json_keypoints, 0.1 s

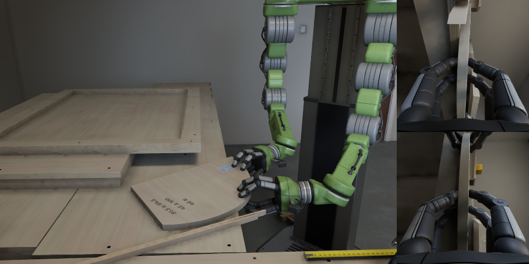R 541 -41 877, 99 -8 -9, 9 0 100, 11, tips 18 -11 145, 18 16 145, -18 16 146, -18 -11 145. L 674 70 879, 66 -75 -9, 5 -7 100, 11, tips 18 14 146, 18 -13 146, -18 -13 146, -18 14 146. Camera 1357 557 1341, -69 -66 -31, -69 73 -2
{"right": {"points": [421.8, -31.2, 887.6, 539.5, -40.7, 861.3, 542.3, -40.8, 892.3], "thumb": [18.4, -11.0, 145.4], "index": [18.4, 16.1, 145.4], "middle": [-18.4, 16.0, 145.6], "ring": [-18.4, -11.2, 145.3]}, "left": {"points": [595.1, 159.5, 889.1, 675.0, 68.7, 894.1, 673.4, 70.9, 863.2], "thumb": [18.4, 14.0, 145.5], "index": [18.4, -13.0, 146.0], "middle": [-18.4, -12.7, 146.0], "ring": [-18.4, 14.4, 145.8]}}

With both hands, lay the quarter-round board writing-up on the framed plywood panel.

{"right": {"points": [422.7, -30.9, 892.2, 541.0, -40.5, 872.2, 542.7, -40.5, 892.1], "thumb": [18.4, 16.0, 128.9], "index": [18.4, -21.9, 122.0], "middle": [-18.4, -22.0, 122.6], "ring": [-18.4, 26.0, 120.0]}, "left": {"points": [595.6, 161.1, 892.0, 675.2, 70.8, 892.9, 674.2, 72.0, 872.7], "thumb": [18.4, -13.1, 130.5], "index": [18.4, 26.5, 120.3], "middle": [-18.4, 27.0, 119.1], "ring": [-18.4, -25.1, 120.2]}}
